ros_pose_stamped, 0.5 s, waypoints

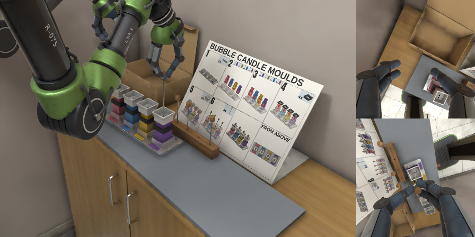R 525 -121 258, -6 1 -100, -94 33 6, 3, tips 0 -10 144, 12 9 146, -12 11 146. L 640 234 241, 26 5 -97, 22 -98 0, 62, tips 0 40 145, 12 -39 147, -12 -39 146. Base. Camera -136 -716 678, 65 54 -54, 65 -76 3
right_pose: {position: {x: 0.5249, y: -0.1212, z: 0.2579}, orientation: {x: 0.577, y: -0.816, z: -0.019, w: 0.021}}
right_gripper: {position: 0.0031}
right_thumb: {thumb_x: 0.0000, thumb_y: -0.0101, thumb_z: 0.1442}
right_index: {index_x: 0.0115, index_y: 0.0092, index_z: 0.1457}
right_middle: {middle_x: -0.0115, middle_y: 0.0112, middle_z: 0.1459}
left_pose: {position: {x: 0.6400, y: 0.2340, z: 0.2410}, orientation: {x: -0.985, y: -0.109, z: -0.131, w: 0.013}}
left_gripper: {position: 0.0615}
left_thumb: {thumb_x: 0.0000, thumb_y: 0.0400, thumb_z: 0.1453}
left_index: {index_x: 0.0115, index_y: -0.0387, index_z: 0.1465}
left_middle: {middle_x: -0.0115, middle_y: -0.0386, middle_z: 0.1465}
base: {forward: 0.0000, left: 0.0000, turn_left: 0.000}

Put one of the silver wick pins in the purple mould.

right_pose: {position: {x: 0.5252, y: -0.1213, z: 0.2494}, orientation: {x: 0.578, y: -0.816, z: -0.019, w: 0.021}}
right_gripper: {position: 0.0000}
right_thumb: {thumb_x: 0.0000, thumb_y: -0.0016, thumb_z: 0.1407}
right_index: {index_x: 0.0115, index_y: 0.0041, index_z: 0.1437}
right_middle: {middle_x: -0.0115, middle_y: 0.0011, middle_z: 0.1419}
left_pose: {position: {x: 0.6400, y: 0.2343, z: 0.2408}, orientation: {x: -0.985, y: -0.109, z: -0.131, w: 0.013}}
left_gripper: {position: 0.0613}
left_thumb: {thumb_x: 0.0000, thumb_y: 0.0402, thumb_z: 0.1453}
left_index: {index_x: 0.0115, index_y: -0.0391, index_z: 0.1466}
left_middle: {middle_x: -0.0115, middle_y: -0.0390, middle_z: 0.1465}
base: {forward: 0.0003, left: 0.0002, turn_left: 0.000}
